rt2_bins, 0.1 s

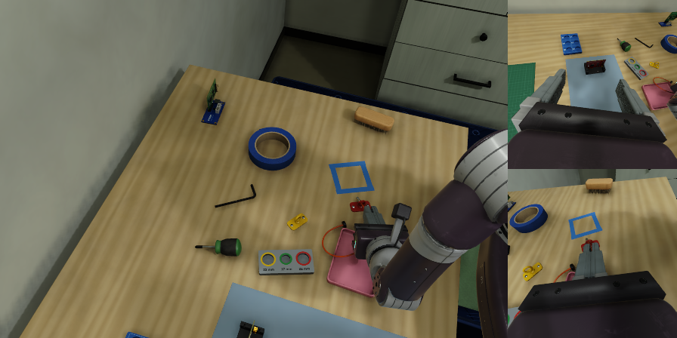R 328 -234 44, 5 -88 -47, -100 -6 1, 3. L 433 123 163, 74 -39 -55, -50 -86 -6, 94. Camera 518 262 835, 6 -59 -80, -99 -10 1

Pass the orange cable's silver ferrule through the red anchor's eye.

0 129 122 126 130 128 129 239 128 128 128 128 128 128 0
